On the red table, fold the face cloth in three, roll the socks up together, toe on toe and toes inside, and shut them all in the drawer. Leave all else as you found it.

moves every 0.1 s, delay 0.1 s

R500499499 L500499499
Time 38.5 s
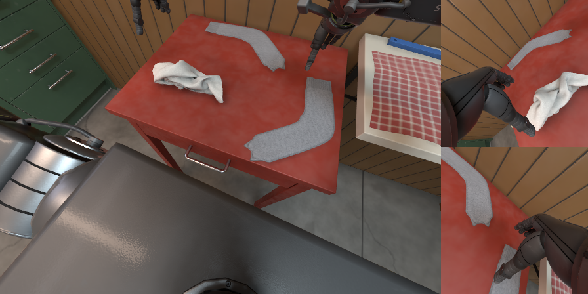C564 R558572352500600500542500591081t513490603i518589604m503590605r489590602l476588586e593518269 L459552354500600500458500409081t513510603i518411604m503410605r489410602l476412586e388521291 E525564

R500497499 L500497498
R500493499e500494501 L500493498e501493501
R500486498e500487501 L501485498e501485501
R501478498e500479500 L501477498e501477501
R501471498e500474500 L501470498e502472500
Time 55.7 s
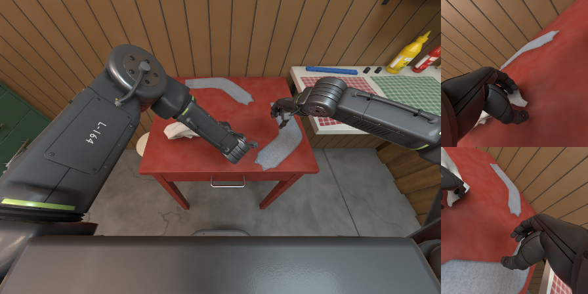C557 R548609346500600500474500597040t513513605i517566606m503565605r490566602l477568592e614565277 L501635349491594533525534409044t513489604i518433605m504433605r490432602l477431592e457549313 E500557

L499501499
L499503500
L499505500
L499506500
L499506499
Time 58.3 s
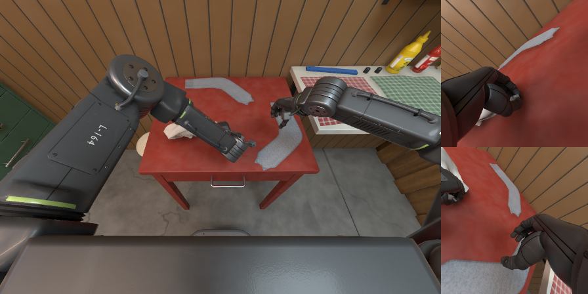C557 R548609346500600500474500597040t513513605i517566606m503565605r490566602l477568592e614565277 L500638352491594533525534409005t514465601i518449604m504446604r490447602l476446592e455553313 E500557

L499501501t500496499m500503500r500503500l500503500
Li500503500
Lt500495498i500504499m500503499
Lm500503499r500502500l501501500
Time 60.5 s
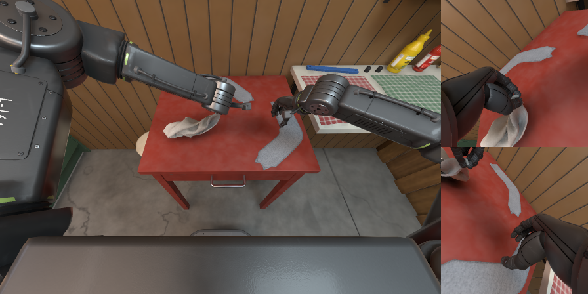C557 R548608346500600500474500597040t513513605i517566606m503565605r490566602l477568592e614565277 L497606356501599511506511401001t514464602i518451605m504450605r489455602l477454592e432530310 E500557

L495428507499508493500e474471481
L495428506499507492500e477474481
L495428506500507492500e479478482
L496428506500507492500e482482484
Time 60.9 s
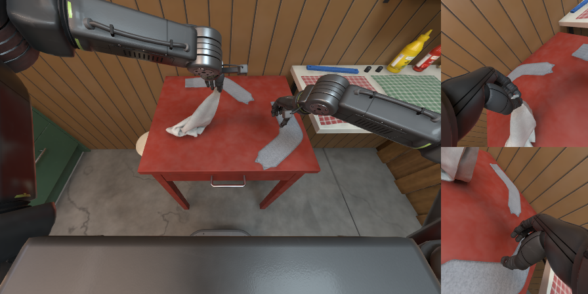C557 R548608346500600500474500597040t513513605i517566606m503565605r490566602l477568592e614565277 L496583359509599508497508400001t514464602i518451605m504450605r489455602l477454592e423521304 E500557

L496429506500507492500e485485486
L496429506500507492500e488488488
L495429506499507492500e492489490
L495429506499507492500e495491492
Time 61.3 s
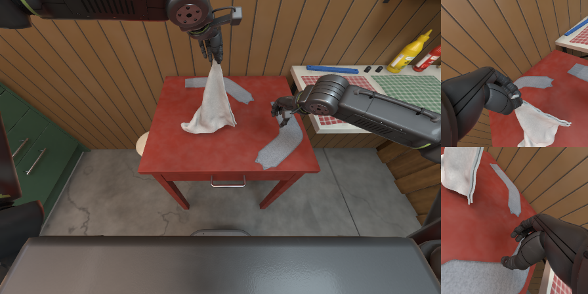C557 R548608346500600500474500597040t513513605i517566606m503565605r490566602l477568592e614565277 L495561361518598507491508401001t514464602i518451605m504450605r489455602l477454592e418515299 E500557

L495432506500507493500e499492494
L496450504500505494500e501495497
L498474501500503497500
L499507500501501501500
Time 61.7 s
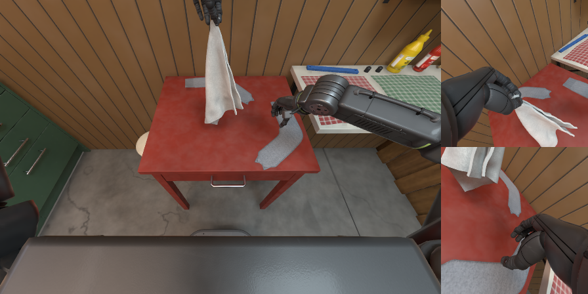C557 R548608346500600500474500597040t513513605i517566606m503565605r490566602l477568592e614565277 L495540363526597504484509402001t514464602i518451605m504450605r489455602l477454592e417512296 E500557

L500533499501500505500
L500551499502499507500e501510507
L499557499502499508500e502511508
L493559498502500508500e498513507
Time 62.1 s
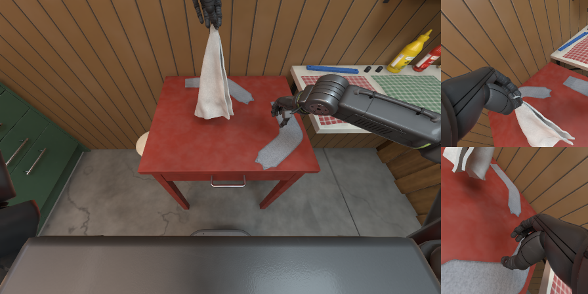C557 R548608346500600500474500597040t513513605i517566606m503565605r490566602l477568592e614565277 L494546364523597505483509402001t514464602i518451605m504450605r489455602l477454592e417514297 E500557

L485559496501501507500e491516506
L473558495501502506500e481519502
L463557494501503505500e473522498
L456555494501503504500
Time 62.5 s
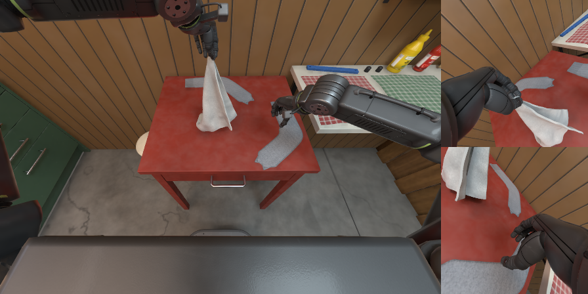C557 R548608346500600500474500597040t513513605i517566606m503565605r490566602l477568592e614565277 L491565363515599507482509402001t514464602i518451605m504450605r489455602l477454592e414518298 E500557

L453555493501504503500
L452555493500504503500
L451555493500504503500e466529488
L451555493500504504500e469528487
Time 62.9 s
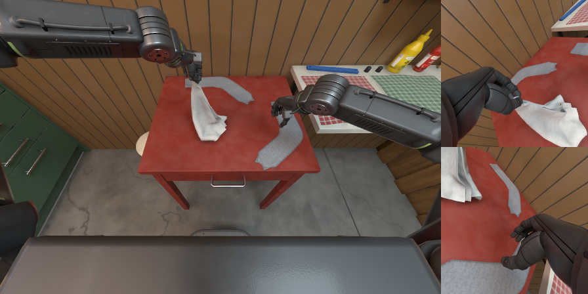C557 R548608346500600500474500597040t513513605i517566606m503565605r490566602l477568592e615565277 L477583362511599508478510403001t515464602i518451605m504450605r489455602l477454592e403526296 E500557

L451555493500504504500e470527485
L451555492500504504500e473529485
L451555492501504503500i500507498e475528484
L452555493501504503500e475534483
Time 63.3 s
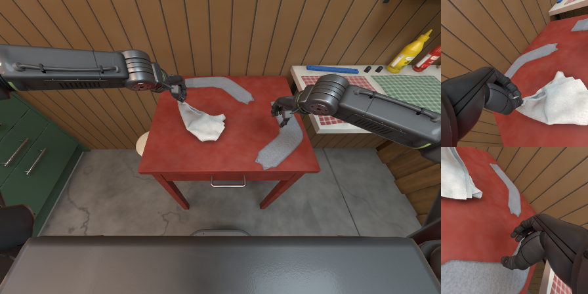C557 R548608346500600500474500597040t513513605i517566606m503565605r490566602l477568592e615565277 L461600360508599507473509404001t515464602i518451605m504450605r489455602l477454592e393535292 E500557

L452555493501504503500e476537482
L451555493501504503500m500504499r500501500e479534482
L453552493501503503500t499491497
L465538495501502503500l500501500
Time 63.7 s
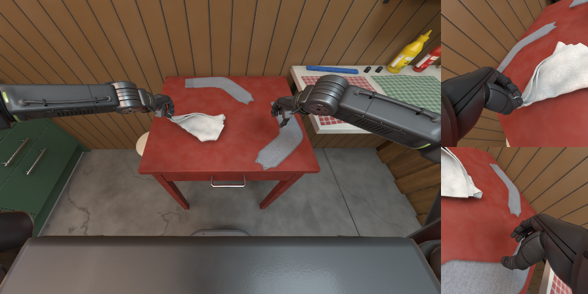C557 R548608346500600500474500597040t513513605i517566606m503565605r490566602l477568592e615565277 L446618358505600508468509406001t515464603i518452605m504450605r489455602l477454592e385547286 E500557

Lm500504498
Lt499490496i499508497m500505498r500501500
L498502498
L499500498500500500500
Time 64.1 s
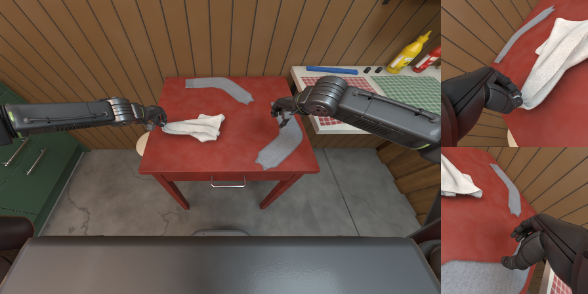C557 R548609346500600500474500597040t513513605i517566606m503565605r490566602l477568592e615565277 L438628357503600509466509406001t515464603i518451605m503450605r489456602l477454592e383551283 E500557

hold
hold
hold
R478506499505495503500
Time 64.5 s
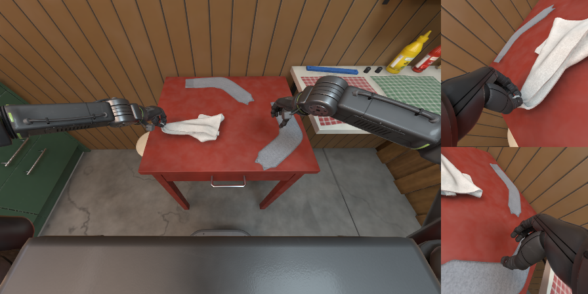C557 R548609346500600500474500597040t513513605i517566606m503565605r490566602l477568592e615565277 L437628357503600508466509406001t515464603i518451605m503451605r489457602l477454592e383552283 E500557

R457512500510490506500
R439517500515485508500
R432519500516484509500 L500500500
R429519499517483509500
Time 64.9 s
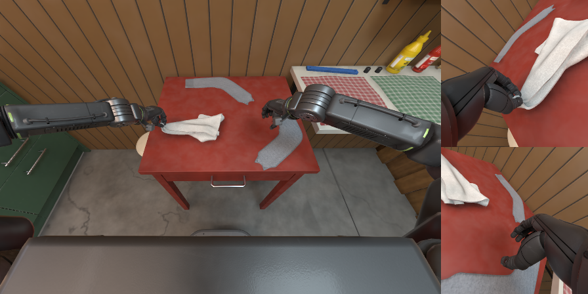C557 R538612347496600508466491594040t513513605i517566606m503565605r490566602l477568592e612569281 L437628357503600508466509406001t515464603i518451605m503451605r489457602l477454592e383552283 E500557

R428520499517483510500
R428520499517483510500e468538518
R429520499518483510500e465539516
R429520500518483510500
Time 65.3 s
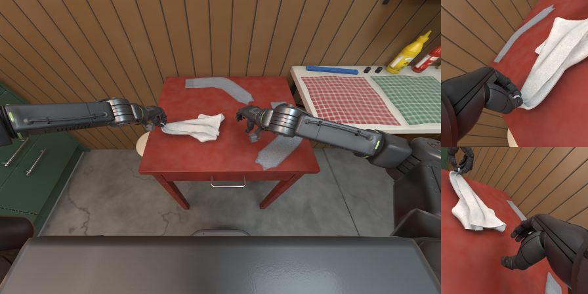C557 R515618348483596523452471583040t513513605i517566606m503565605r490566602l477568592e603580287 L437628357503600508466509406001t515464603i518451605m503451605r489457602l477454592e383552283 E500557

R432520499517483510500
R451515499512487507500
R472508498
hold
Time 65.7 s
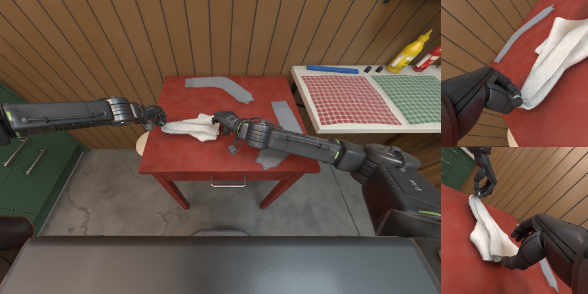C557 R494623348469588535442453567040t513513605i517566606m503565605r490566602l477568592e592591290 L437628357503600508466509406001t515464603i518451605m503451605r489457602l477454592e383551282 E500557

hold
R499500499501500501500
R500500499
hold
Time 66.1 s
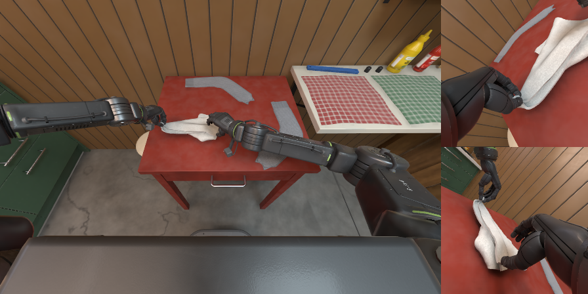C557 R491624348467587537441450564040t513513605i517566606m503565605r490566602l477568592e590592290 L437627357503600508466509406001t515464603i518451605m503451605r489457602l477454592e383551283 E500557

hold
R501506500
R501514500
R501520500
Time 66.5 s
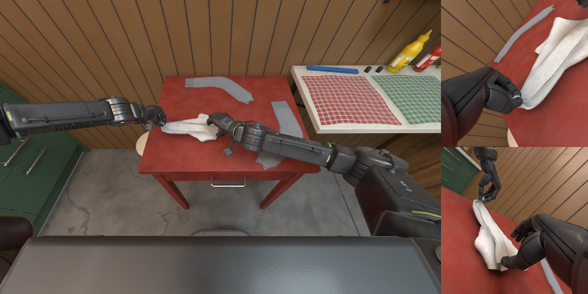C557 R491624348466587537442450564040t513513605i517566606m503565605r490566602l477568592e590593290 L437628357503600508466509406001t515464603i518451605m503451605r489457602l477454592e383551283 E500557

R501521500t500503500i500497500m500497500r500497500l500498500
R498516502t500505500m500499500l500497500
R496509505t500502500m500498500l500499500
R494504507t500501500i500498500r500497500l500496500
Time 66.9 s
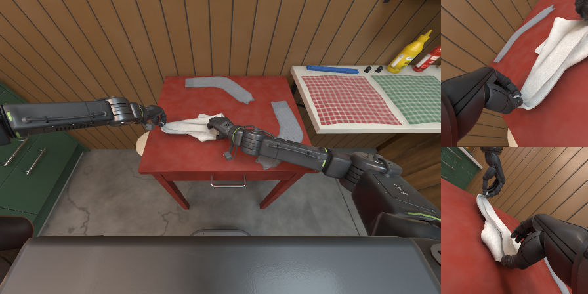C557 R491630349466587537442450564035t513516605i517563606m503563605r490564602l477566592e588596288 L437628357503600508466509406001t515464603i518451605m503451605r489457602l477454592e383551283 E500557

R493502507t500505499i500496499m500497499r500493500l500493500
Rt500502500i500497500m500498500r500498500l500499500
Rt500504500i500495500m500495500r500495500l500496500
R501500499t500503500i500496500l500496500
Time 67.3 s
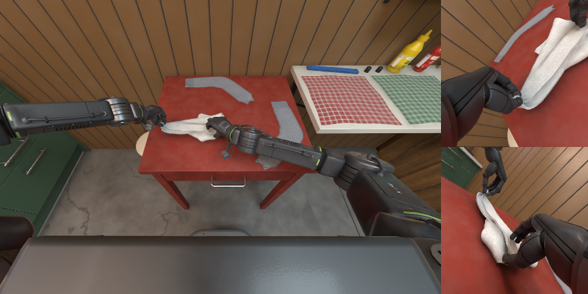C557 R489632351466587537442450564029t513519604i517560605m503561605r490559602l477561592e586597289 L437628357503600508466509406001t515464603i518451605m503451605r489457602l477454592e383551282 E500557

Rt500504500i500495500m500495500r500494500
R502500497t500504500i500495500m500495500l500496500
R502499497t500504500i500495500m500495500r500496500l500495500
R503499497t500504500i500496500m500495500
